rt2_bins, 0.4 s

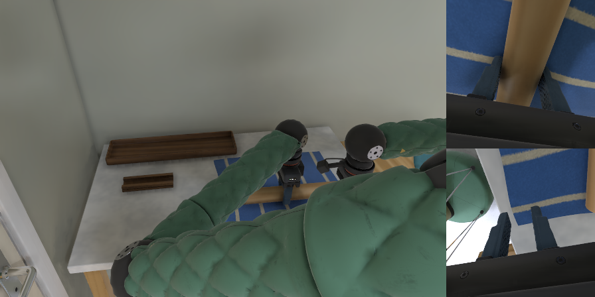R 527 38 66, 0 0 -100, 99 -13 0, 28. L 662 159 20, 0 0 -100, 99 -13 0, 45. Base. Camera -28 496 714, 80 -18 -57, -23 -97 -2

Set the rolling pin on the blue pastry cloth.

0 128 128 128 128 128 128 190 128 128 127 127 128 128 106 128 128 128
